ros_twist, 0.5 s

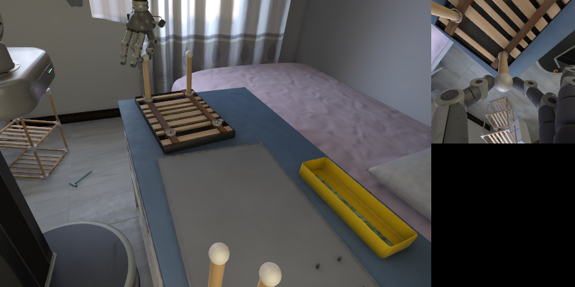R 421 455 1021, 0 0 -100, -64 -77 0, 28, tips 0 -26 175, 30 108 171, 0 25 178, -30 94 176. Base. Camera 406 -676 1366, 25 78 -57, 96 -25 7

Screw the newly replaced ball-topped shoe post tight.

twist: {linear: {x: 0.001, y: -0.002, z: -0.001}, angular: {x: 0.00, y: 0.00, z: 1.21}}
gripper: {position: 0.041}
thumb: {thumb_x: 0.000, thumb_y: -0.015, thumb_z: 0.001}
index: {index_x: 0.000, index_y: 0.015, index_z: -0.008}
middle: {middle_x: 0.000, middle_y: 0.017, middle_z: 0.001}
ring: {ring_x: 0.000, ring_y: 0.033, ring_z: -0.018}
cmd_vel: {linear: {x: 0.000, y: 0.000}, angular: {z: 0.000}}
